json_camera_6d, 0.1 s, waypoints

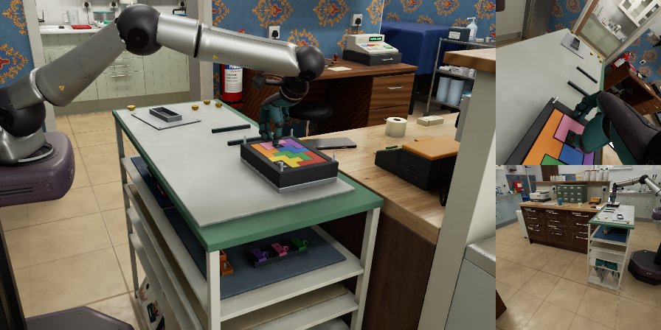R 59 -70 1077, -3 92 40, -42 -38 83, 30, tips 15 24 124, 24 69 126, 6 70 125, -10 41 64, -21 39 58. Base. Camera 1294, 2 -92 -40
{"arm": {"position": [0.059, -0.070, 1.077], "rotation": [-0.908, 0.139, -0.395, -0.418, -0.377, 0.826], "gripper": 0.030, "thumb": [0.015, 0.024, 0.124], "index": [0.024, 0.069, 0.126], "middle": [0.006, 0.070, 0.125], "ring": [-0.010, 0.041, 0.064], "little": [-0.021, 0.039, 0.058]}, "base": [0.000, 0.000, 0.000]}

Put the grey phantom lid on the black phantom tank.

{"arm": {"position": [0.059, -0.072, 1.076], "rotation": [-0.908, 0.133, -0.398, -0.418, -0.372, 0.829], "gripper": 0.031, "thumb": [0.015, 0.024, 0.124], "index": [0.024, 0.069, 0.126], "middle": [0.006, 0.070, 0.125], "ring": [-0.010, 0.041, 0.066], "little": [-0.021, 0.039, 0.059]}, "base": [0.000, 0.000, 0.000]}
